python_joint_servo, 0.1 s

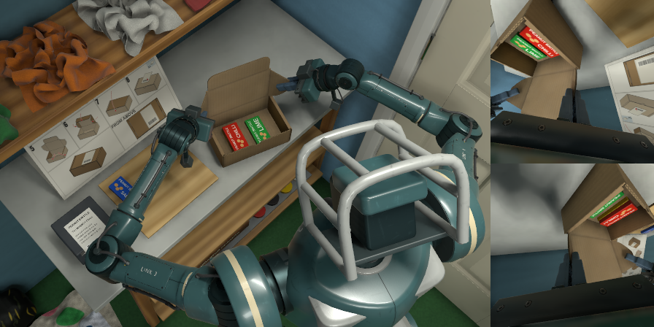R joints 53 45 -55 95 72 -47 -9, 593 -138 134, 54 57 -61, -73 68 0, 2. L joints 57 42 -61 100 58 -50 12, 583 100 139, 58 -50 -64, 66 75 1, 2. Torso joints 340. Base. Camera -180 341 1360, 42 -21 -88, -39 -92 3
right.servo_j([0.929, 0.786, -0.964, 1.660, 1.259, -0.814, -0.153])
right.gripper.move(0.002)
left.servo_j([1.002, 0.734, -1.073, 1.753, 1.009, -0.864, 0.210])
left.gripper.move(0.002)
torso.move(0.340)
base.move(0.000, 0.000, 0.000)

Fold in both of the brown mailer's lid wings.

right.servo_j([0.899, 0.761, -0.976, 1.787, 0.887, -0.877, 0.301])
right.gripper.move(0.000)
left.servo_j([0.968, 0.670, -1.065, 1.834, 0.702, -1.016, 0.580])
left.gripper.move(0.000)
